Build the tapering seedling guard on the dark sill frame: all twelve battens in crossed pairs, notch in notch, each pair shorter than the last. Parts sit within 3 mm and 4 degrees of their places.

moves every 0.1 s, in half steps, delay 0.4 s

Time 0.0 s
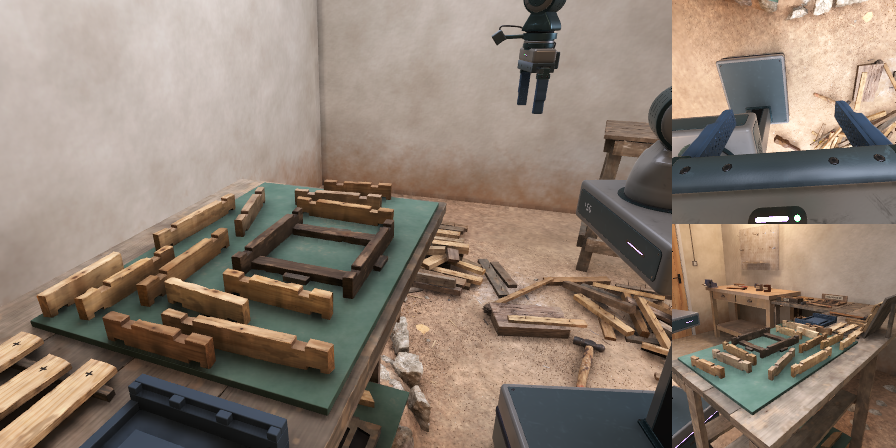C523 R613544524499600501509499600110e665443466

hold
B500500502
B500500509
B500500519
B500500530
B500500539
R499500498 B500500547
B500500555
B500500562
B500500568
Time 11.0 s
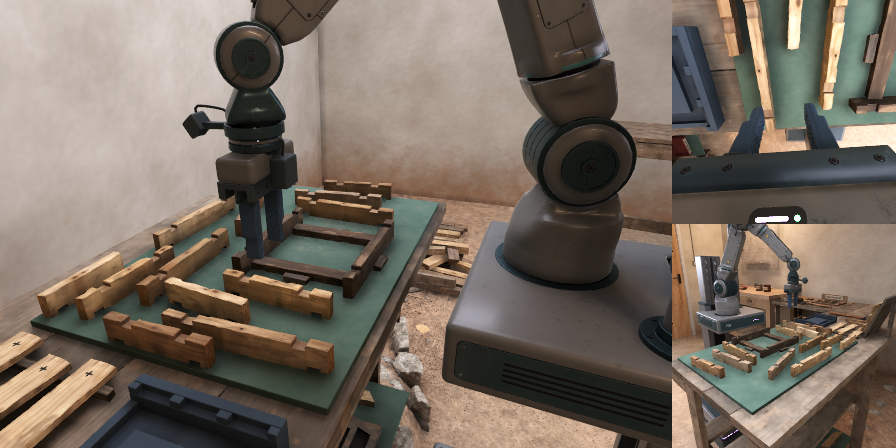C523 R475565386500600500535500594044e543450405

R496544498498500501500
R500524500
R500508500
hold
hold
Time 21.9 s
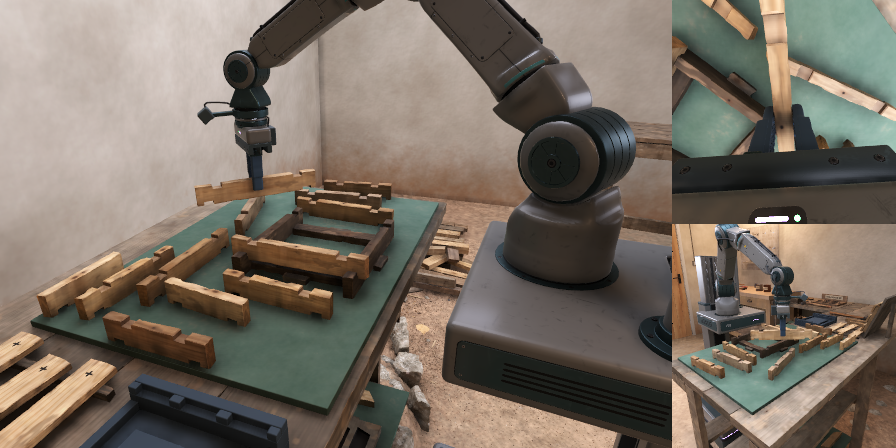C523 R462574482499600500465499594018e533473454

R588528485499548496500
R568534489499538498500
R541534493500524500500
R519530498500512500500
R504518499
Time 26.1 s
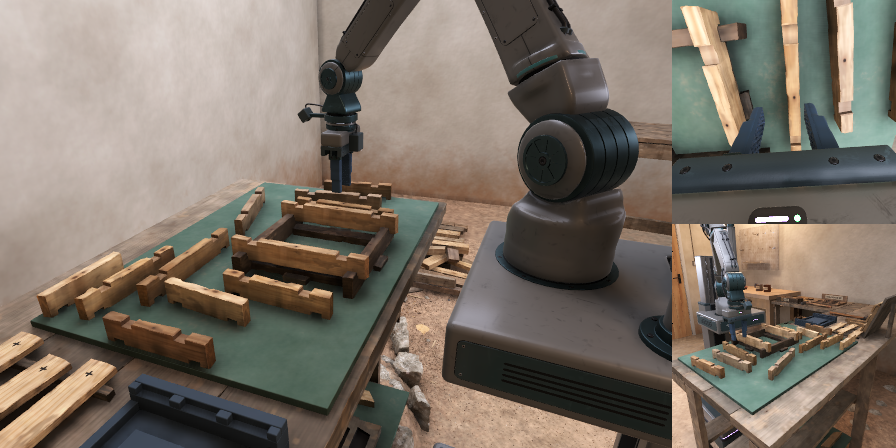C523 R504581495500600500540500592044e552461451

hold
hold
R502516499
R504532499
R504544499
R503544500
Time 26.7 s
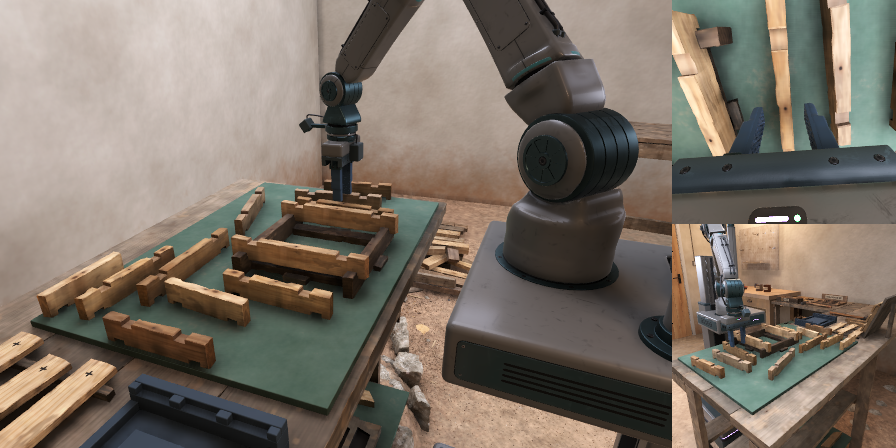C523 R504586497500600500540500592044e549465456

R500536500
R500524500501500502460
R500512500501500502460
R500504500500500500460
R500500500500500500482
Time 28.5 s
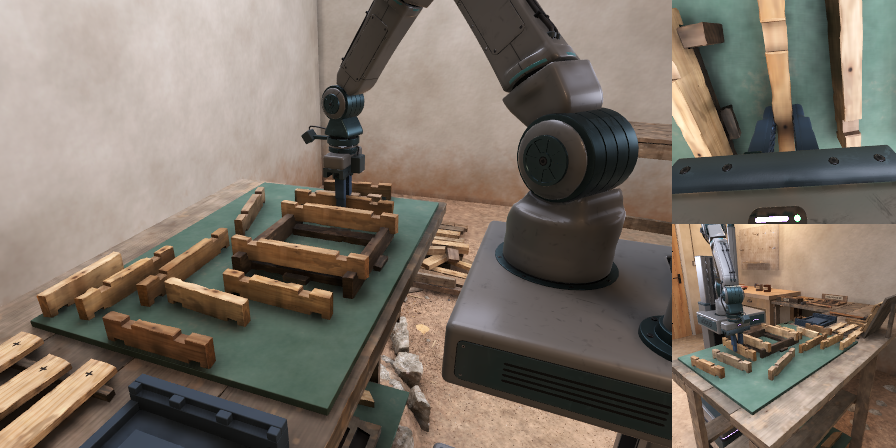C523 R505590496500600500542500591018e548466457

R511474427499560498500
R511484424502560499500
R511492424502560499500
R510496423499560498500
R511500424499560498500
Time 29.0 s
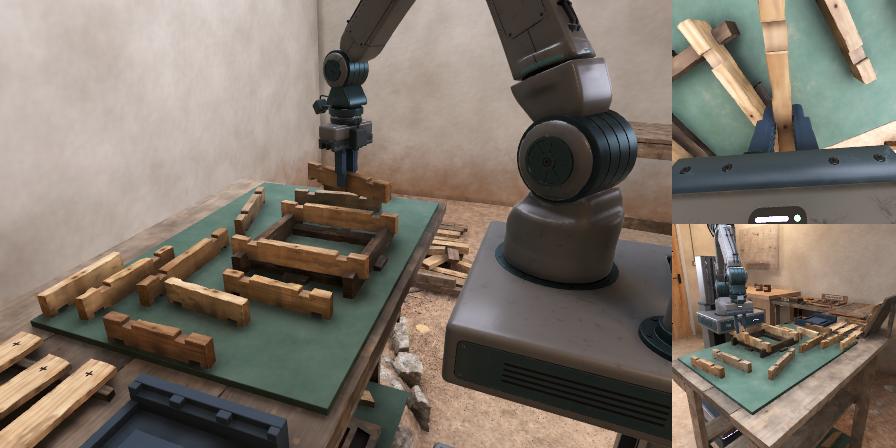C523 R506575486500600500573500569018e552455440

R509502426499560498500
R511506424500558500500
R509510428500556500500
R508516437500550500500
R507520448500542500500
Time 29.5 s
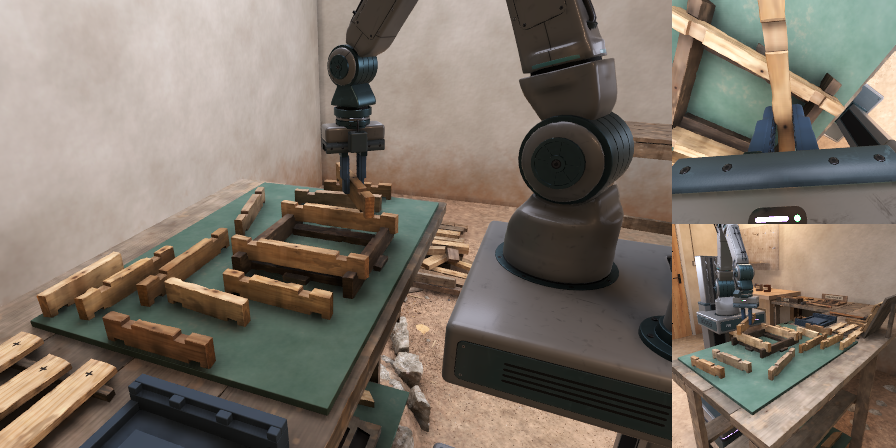C523 R509572465500600500599500516018e554449426

R505524468500528500500
R503524482499516498500
hold
R500504500
hold
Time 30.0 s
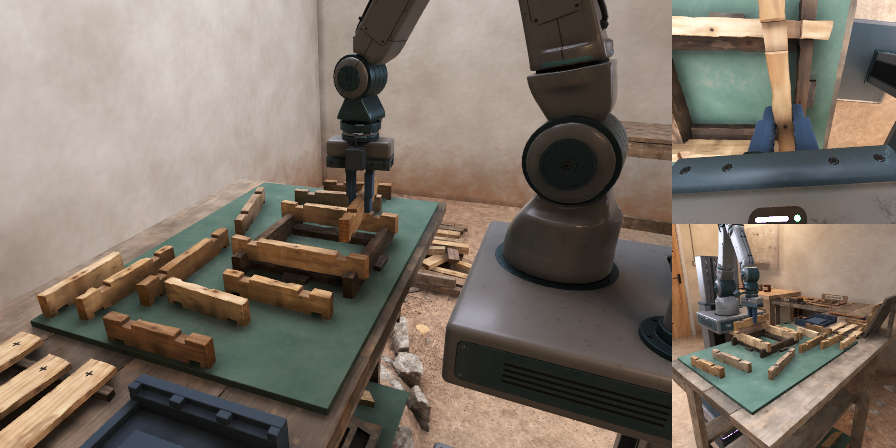C523 R511575447500600500595501470018e556447418

R500500500
hold
R499506498501500502500
R499512498
R499520498
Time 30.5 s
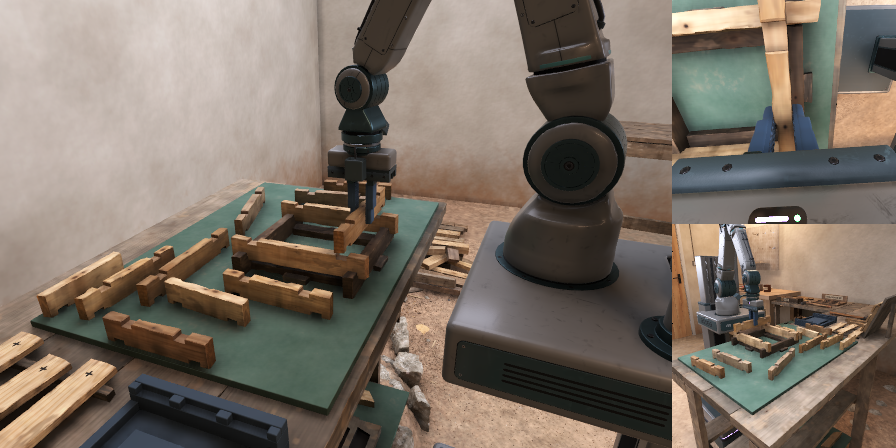C523 R512579445500600500593500463018e553448419

R499524498502500499500
R500522500
R500518500e489508514
hold
hold
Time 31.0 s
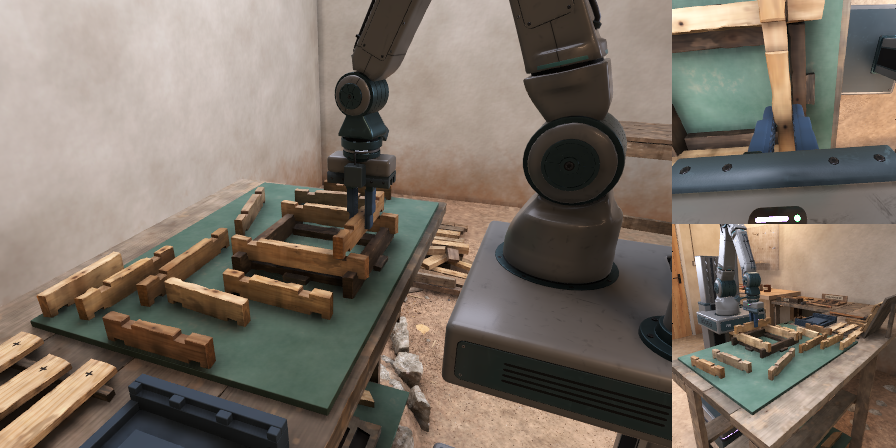C523 R511582445499600500593501463018e551449420

R500500500
hold
hold
R500500500500500500526
hold
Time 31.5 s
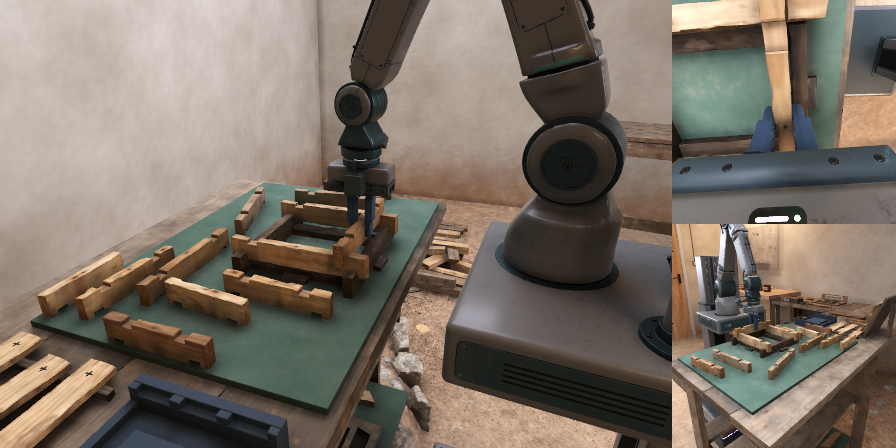C523 R511585445500600501593500463018e549450422

hold
hold
R500496500
R500482500
R497464500
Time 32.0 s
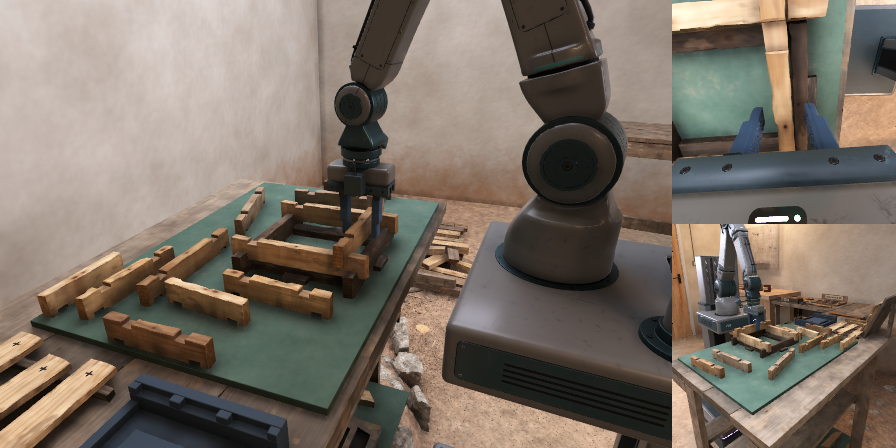C523 R511585445500600501593500463044e549450422

R490452498
R475452497
R442462495
R414474492
R394488490
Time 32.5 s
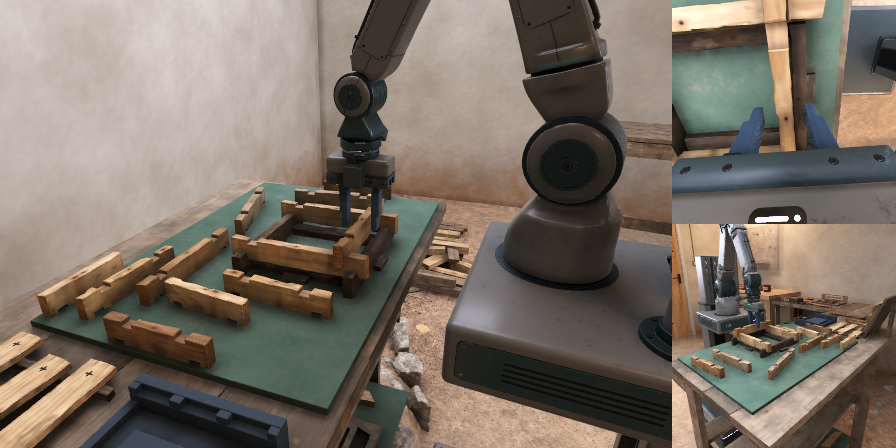C523 R511580445500600501593500463044e551449420

R389496490
R387500491500498503500
R386502489
R386506489
R386508489
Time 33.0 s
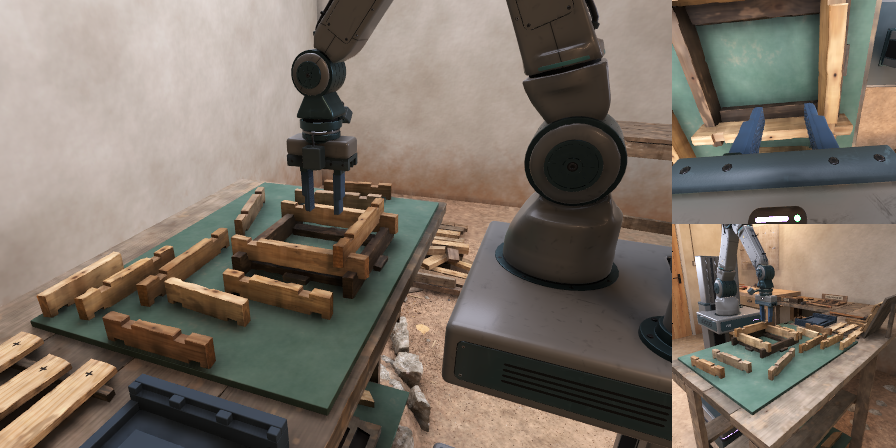C523 R495573443500600501593500463044e548450418

R387512491
R389514490
R392522490500498503500
R397530490e431564510
R413538493e439564511
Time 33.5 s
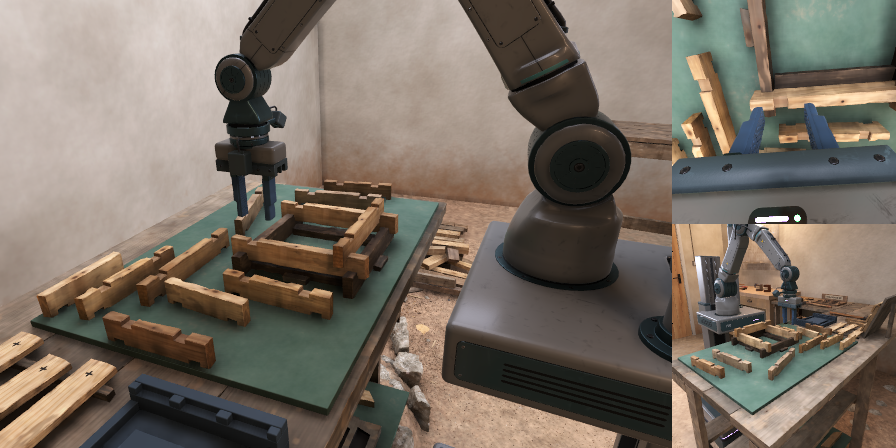C523 R462574440499600501593501464044e530459421

R434540494
R461538496
R483530498
R497518503
hold
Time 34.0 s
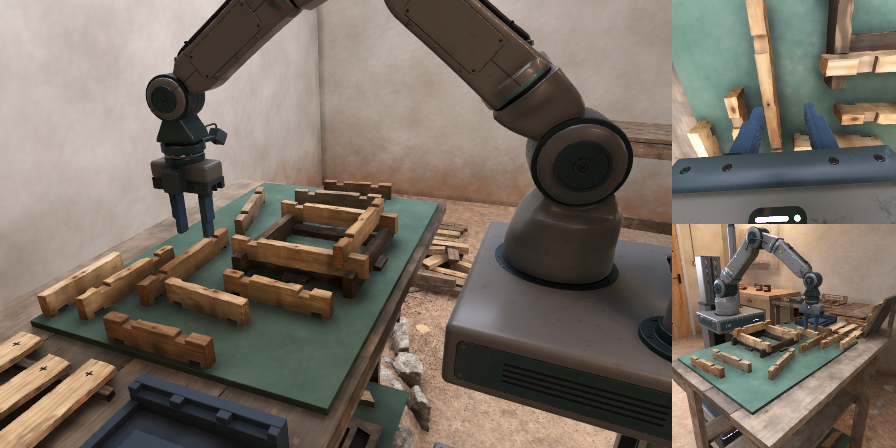C523 R436581438499600501593501464044e511475422

hold
hold
R501514502
R501528504
R501542504
R500542503
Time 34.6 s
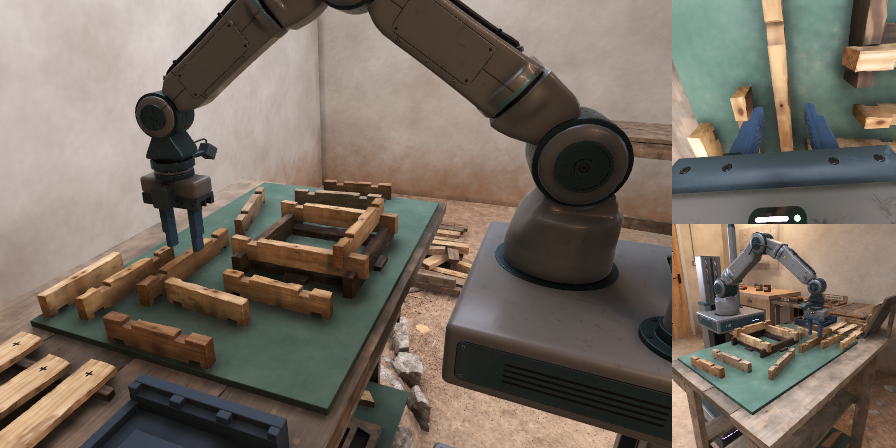C523 R432586438498600501593502465044e506481422

R500534500
R500522500
R500510500
hold
hold
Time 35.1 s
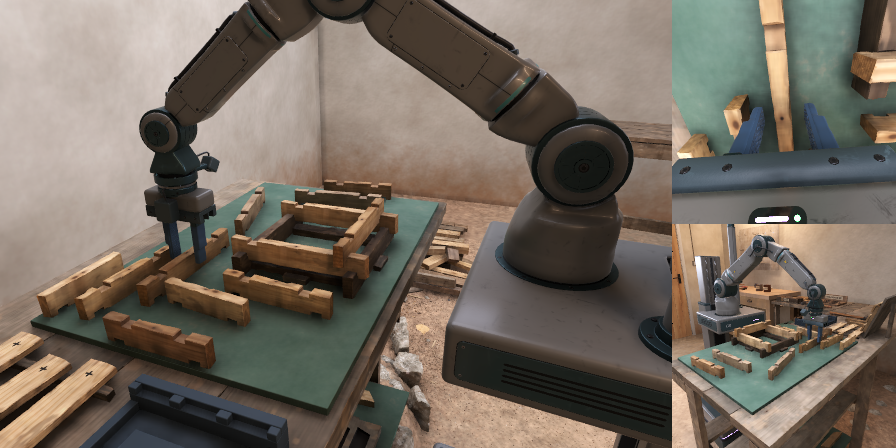C523 R433593439498600501593502465044e504485423

R501500502500500500460
R501500502500500500460
R500500500500500500460
hold
R500490500
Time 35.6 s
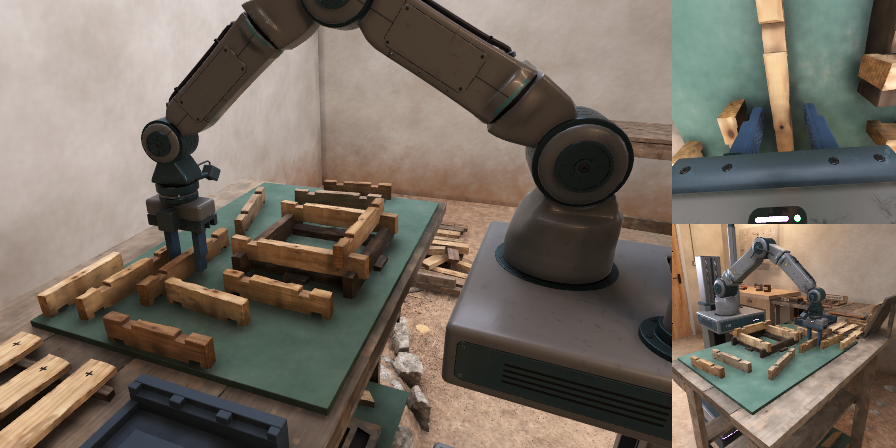C523 R432596439498600501594502465044e503486423

R500474500
R507450505
R518430509
R538422521
R559428535
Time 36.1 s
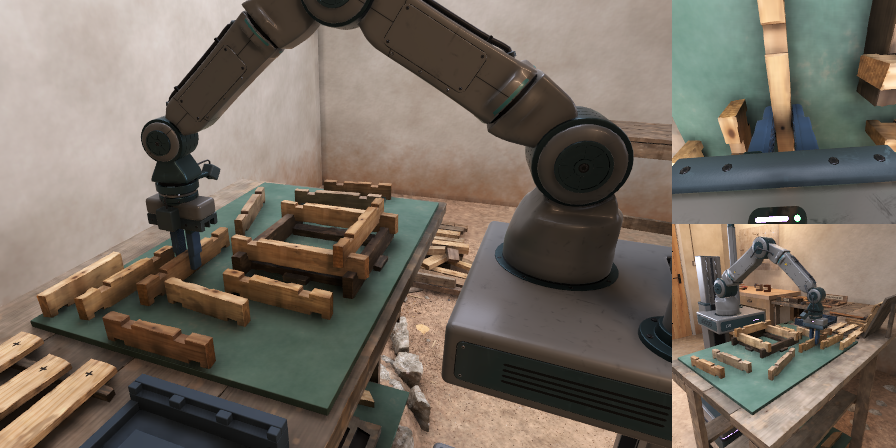C523 R433596439498600501594502465018e503486423

R579444547499502498500
R591462552
R595478554
R595488554500500497500
R588498552500502497500e550472524
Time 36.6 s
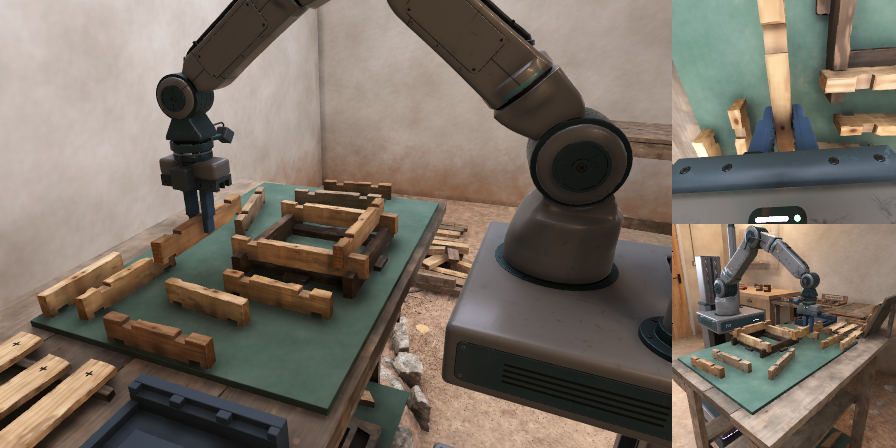C523 R442578444498600501593502464018e512474424

R575508545
R555516533
R532522518499500498500
R515520509
hold
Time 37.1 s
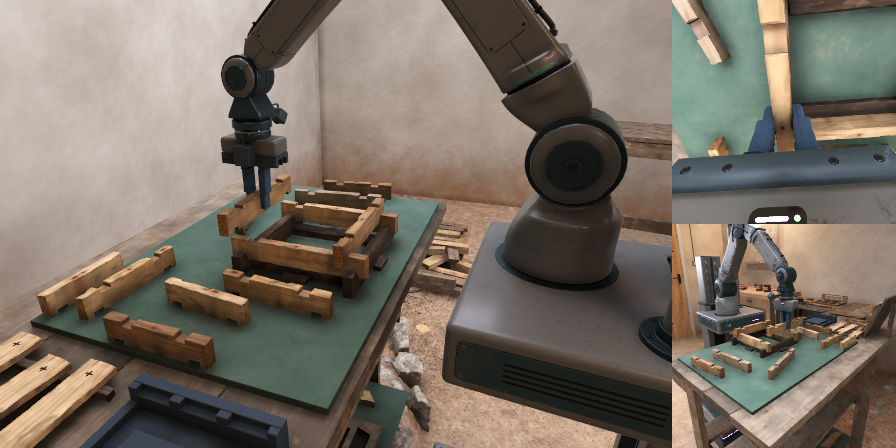C523 R466575458499600500593501463018e528463429

hold
hold
R500504500
R501510502501500502500
R501518502
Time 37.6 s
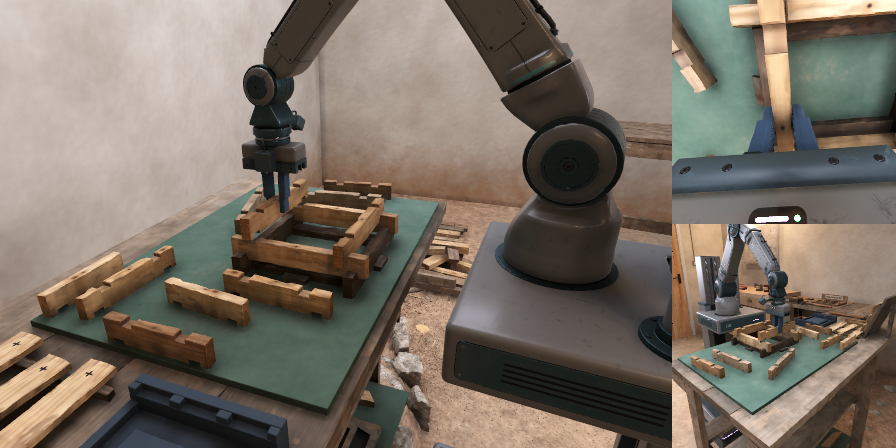C523 R472579461500600500593500463018e530462432

R501524502
R500524500
R500518500
hold
R500502500
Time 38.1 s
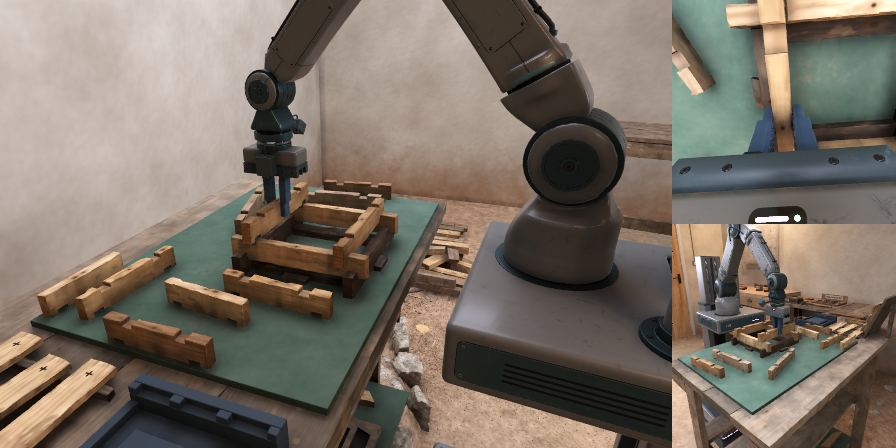C523 R472581461499600500593501463018e530463432

R500500500
hold
R500500500500500500526
hold
hold
hold
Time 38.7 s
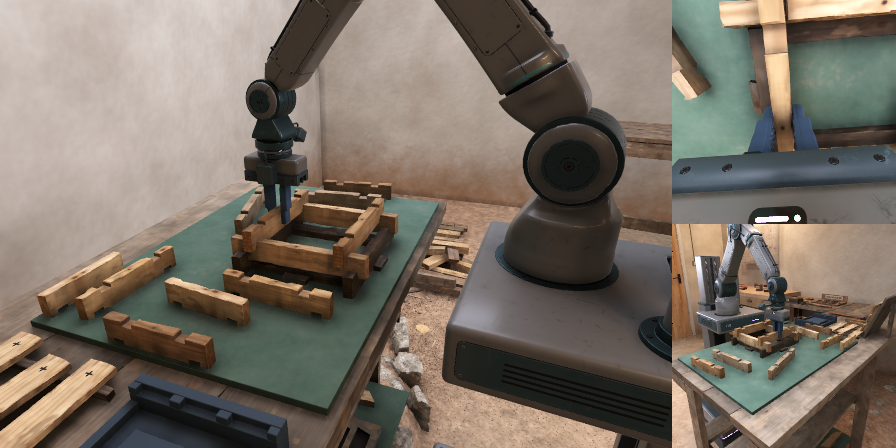C523 R472585461499600500593501463018e528464433

R500498500
R500484500
R500468500
R498454504
R493450513500498500500
R480458536500492500500
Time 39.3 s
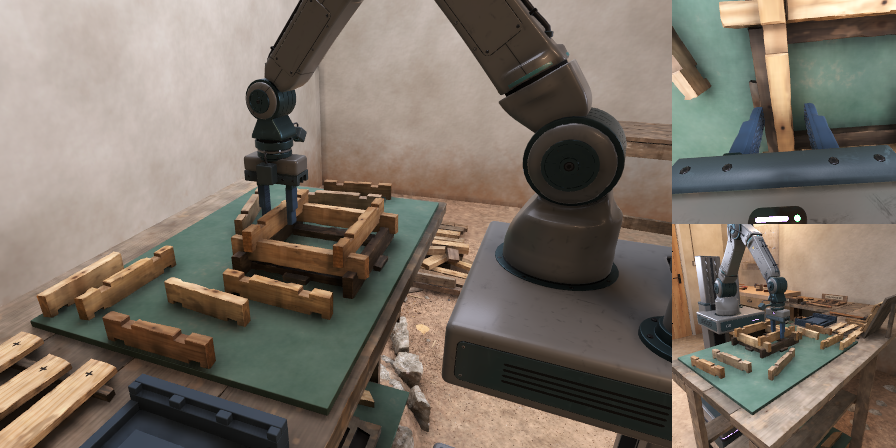C523 R472584461499600500593501463044e528464433

R470470558500488500500
R459486580499484498500
R454498589499482498500
R450508594500482500500
R452514593501482502500
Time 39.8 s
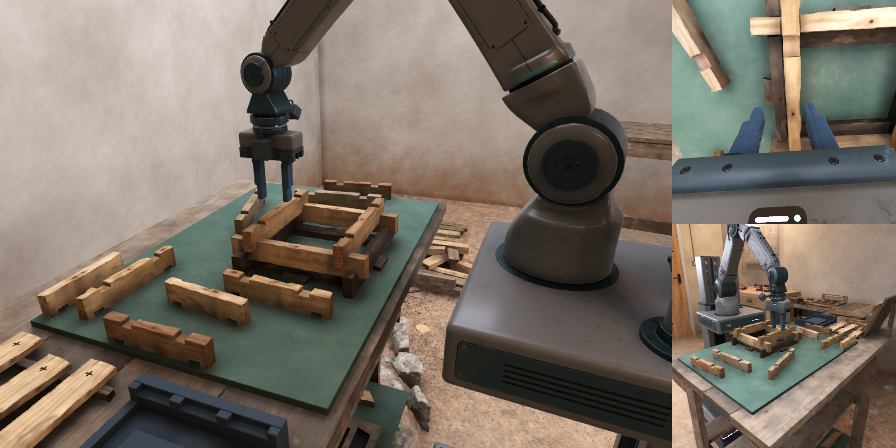C523 R469573466499600501594501466044e531462432

R454524589501480502500
R456534582500482500500
R465544564500486500500
R475548546501490502500
R489540524501494502500
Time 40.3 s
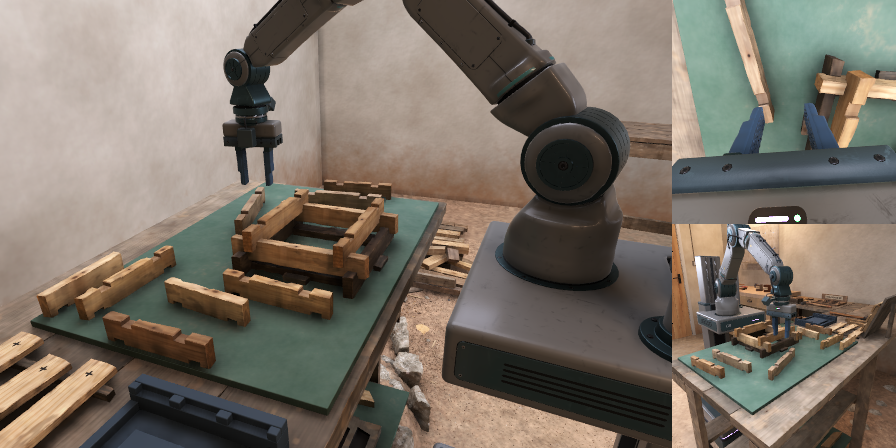C523 R457574489500600500598500482044e523474445

R495530509
R497516503
hold
hold
hold
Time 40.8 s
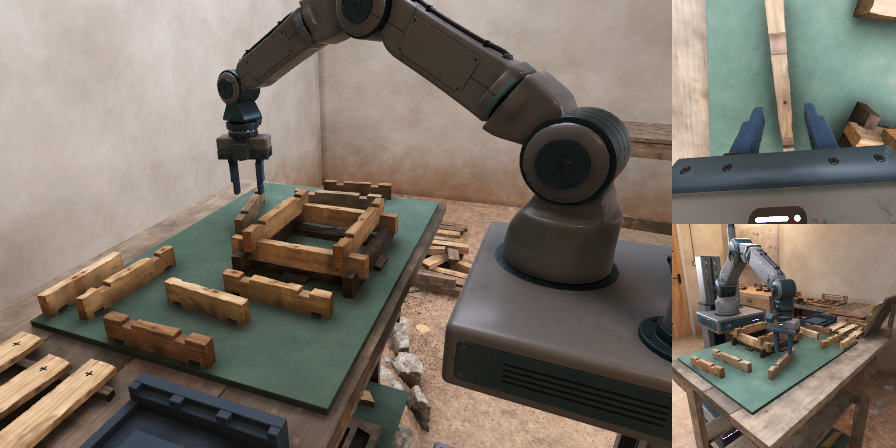C523 R451584502500600500600500492044e516491455

R499514498
R496528498
R496538498
R499538498
R502532499
R501522502500500500460
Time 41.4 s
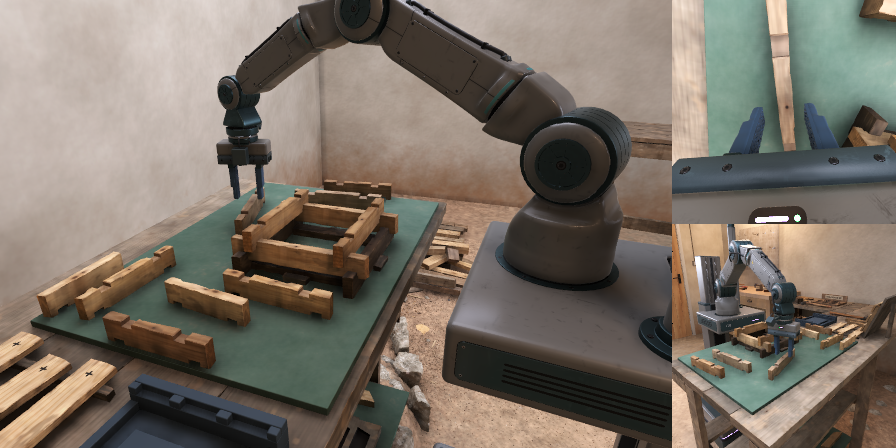C523 R450588502500600500600500492044e515493456

R501510502500500500460
R500504500500500500464
R500500500
hold
hold
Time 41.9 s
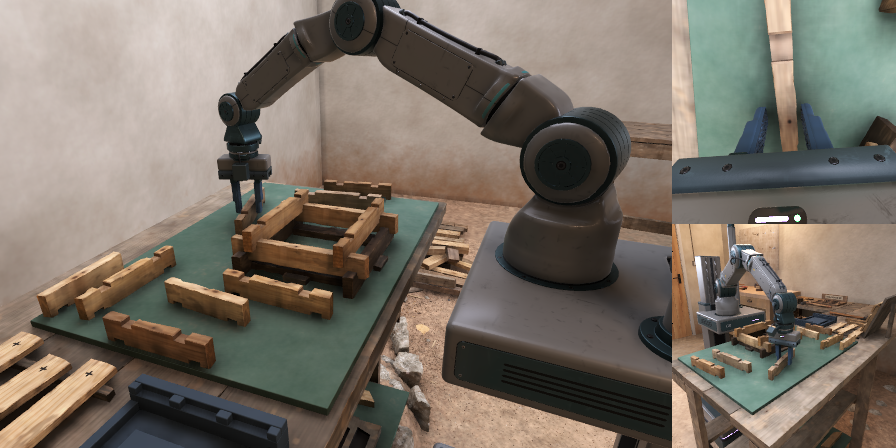C523 R450595502500600500600500492036e513497457

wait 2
R500498500
R500482500e509492505
R502462499500498500500e514480502
R506436498498494501500
R512418493498488501500
R525406483500474500500
R540408473500458500500
R558422464500446500500
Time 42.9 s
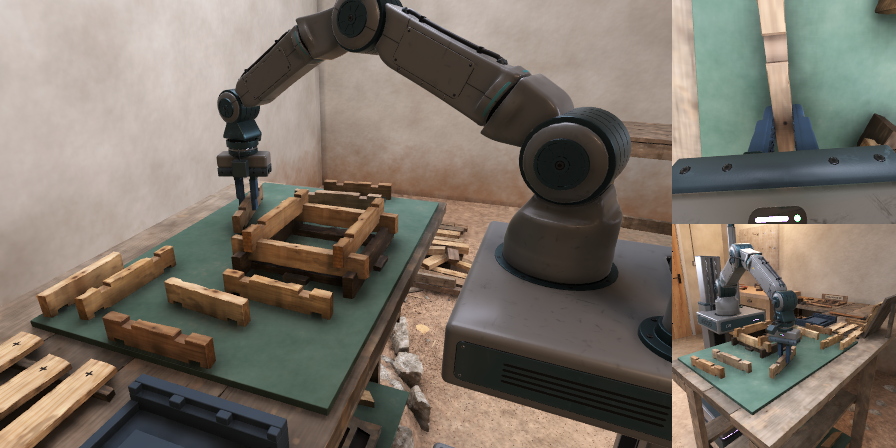C523 R450592502500600500600500492018e515495457

R572440455500440500500
R583462446500438500500
R587478442500440500500
R592490442500440500500
R592498442500440500500
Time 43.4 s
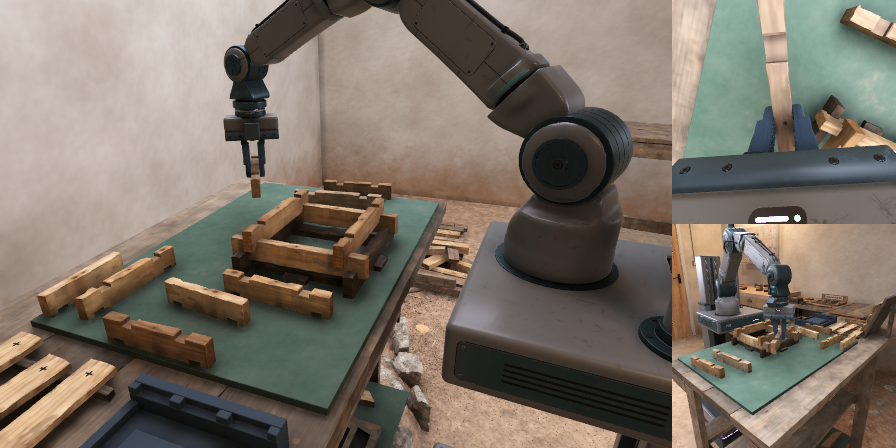C523 R458571497500600500598500520018e525478452

R590506443499440498500
R587510445499442498500
R575516453499448498500
R561522461500458500500
R537526475500474500500
